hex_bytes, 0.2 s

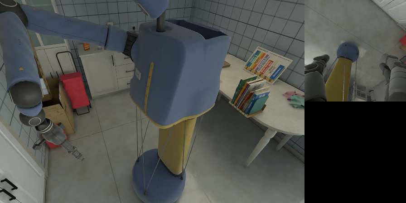R -392 683 461, 14 98 16, -79 2 61, 150, tips 0 -87 177, 15 86 178, -15 85 178. Base. Camera 1754, 1 64 77, 100 -1 0

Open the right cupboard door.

84680691B800800800036800800800800800800800800800800800800
